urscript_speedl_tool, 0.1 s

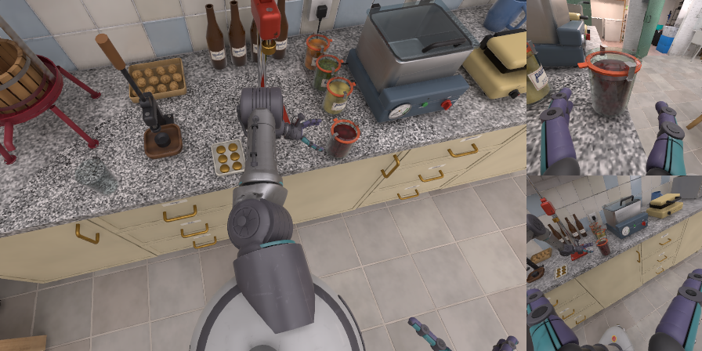R 278 439 -15, 12 35 93, 97 17 -19, 83, tips 0 -73 79, 8 72 81, -8 72 81. L 167 671 472, 96 27 0, 0 -1 -100, 83, tips 0 50 95, 8 -49 97, -8 -49 97. Camera 762, 0 89 45, 100 0 0

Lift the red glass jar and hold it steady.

speedl(in_tool([0.000, 0.000, 0.000, 0.00, 0.00, 0.00]), a=5) # right
rq_move(0) # right
set_thumb([0.000, 0.000, 0.000]) # right
set_index([0.000, 0.000, 0.000]) # right
set_middle([0.000, 0.000, 0.000]) # right
speedl(in_tool([-0.030, -0.006, 0.039, -0.01, 0.21, 0.08]), a=5) # left
rq_move(0) # left
set_thumb([0.000, 0.000, 0.000]) # left
set_index([0.000, 0.000, 0.000]) # left
set_middle([0.000, 0.000, 0.000]) # left
